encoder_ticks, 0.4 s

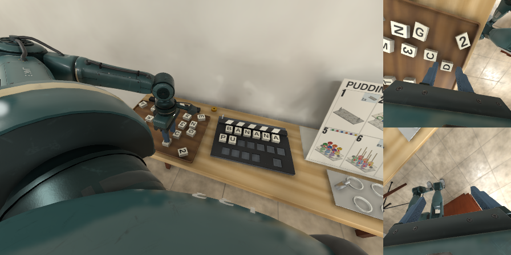R joints 89 78 -66 132 -74 106 -124, 306 -300 246, 0 1 -100, 0 -100 -1, 110. L joints 35 93 -55 130 79 -75 -25, 289 377 68, -2 2 -100, -90 -43 1, 42. Torso joints 431. Base. Head 45 47. Camera 85 56 508, 48 48 -73, 70 -71 0
3061,2937,1292,3551,1202,3258,641,110,2451,3111,1425,3529,2950,1197,1761,42,431,0,0,2048,2558,2586

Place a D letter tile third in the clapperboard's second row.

3061,2937,1292,3552,1202,3258,641,110,2422,3145,1390,3523,2937,1264,1738,42,431,0,0,2048,2558,2586
